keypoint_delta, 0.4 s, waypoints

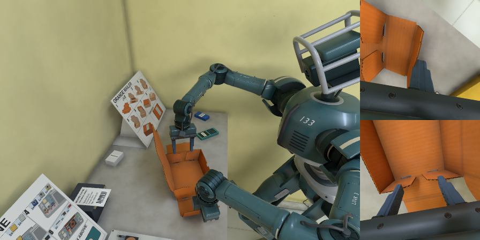R 1 662 804, 0 100 -6, -98 -1 -20, 67. L 67 688 496, -5 97 25, 20 26 -94, 0. Base. Camera 742, -1 53 85, 100 2 0

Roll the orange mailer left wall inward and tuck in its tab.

R500514500506500504497502502 L497512511498498513496492520 B500500500
